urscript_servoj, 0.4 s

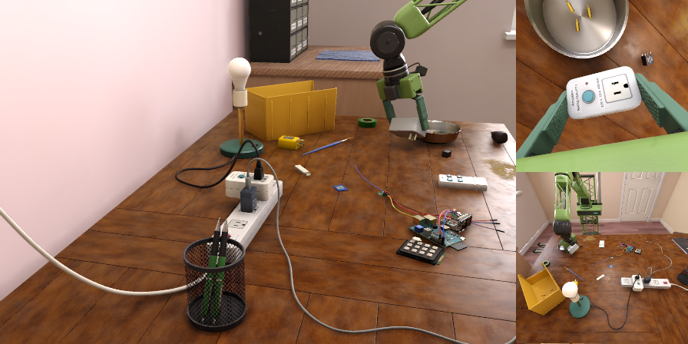R joints 0 55 75 -4 68 129, 960 -18 64, -31 -6 -95, -77 61 21, 91. Torso joints 576. Base. Camera 1014 1362 453, 24 -90 -37, -97 -26 -2
servoj([0.0031, 0.9609, 1.3069, -0.0676, 1.1897, 2.2463])
rq_move(31)
set_torso([0.576])
set_base([0.000, 0.000, 0.0000])

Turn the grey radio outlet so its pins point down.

servoj([-0.0425, 1.0567, 1.1376, -0.2259, 1.5102, 2.3627])
rq_move(55)
set_base([0.000, 0.000, -0.0001])
